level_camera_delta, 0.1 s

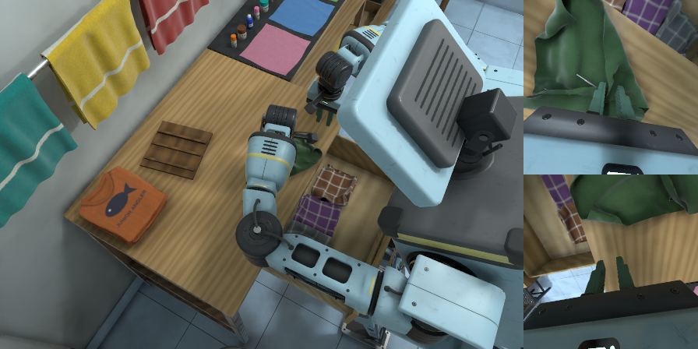R 171 949 703, 1 100 0, -88 1 48, 21. L 34 986 576, 0 100 0, -25 0 -97, 19. Base. Camera 1811, -1 88 48, 100 2 0

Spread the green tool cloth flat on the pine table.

R500500500 L501500501500500500497 B500500500
